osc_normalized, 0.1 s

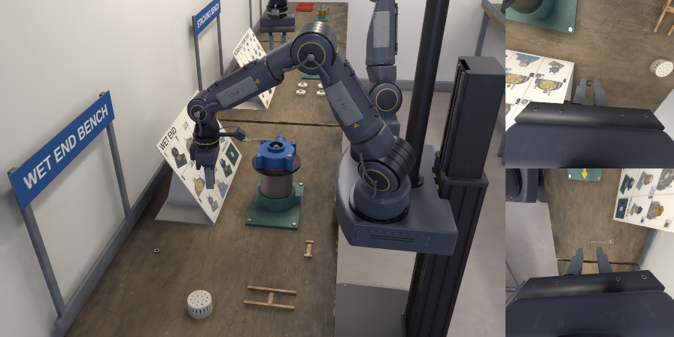R 402 -306 402, 0 0 -100, 99 15 0, 25. L 514 191 196, 0 0 -100, -11 99 0, 12. Base. Camera 181 1218 888, 18 -84 -52, -98 -19 -3

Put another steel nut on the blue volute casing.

[0.000, 0.000, 0.000, 0.000, 0.000, 0.000, 0.55, -0.080, -0.057, 0.054, 0.000, -0.002, 0.256, 0.82, 0.000, 0.000, 0.000]
